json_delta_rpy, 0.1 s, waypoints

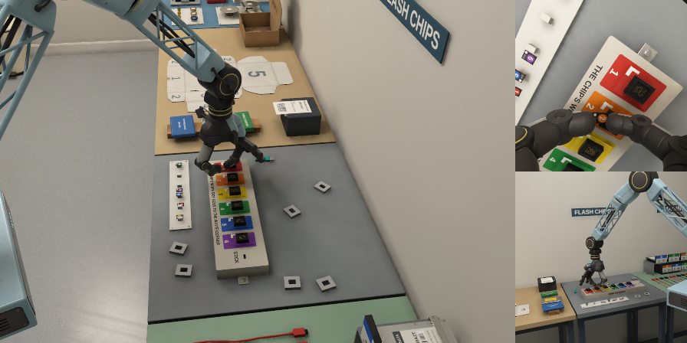R 700 194 67, 0 0 -100, 99 16 0, 11, tips 0 -19 158, 30 111 168, 0 15 160, -30 111 168. Camera 258 -768 899, 39 68 -62, 87 -49 1

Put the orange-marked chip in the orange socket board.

{"arm": {"position": {"x": 20.2, "y": -17.3, "z": -4.6}, "rotation": {"roll": -0.5, "pitch": -0.1, "yaw": -29.1}, "grip": 0.00, "thumb": {"thumb_x": 0.0, "thumb_y": 1.2, "thumb_z": -0.7}, "index": {"index_x": 0.0, "index_y": 0.3, "index_z": -0.2}, "middle": {"middle_x": 0.0, "middle_y": -2.6, "middle_z": -1.7}, "ring": {"ring_x": 0.0, "ring_y": 0.4, "ring_z": -0.5}}}
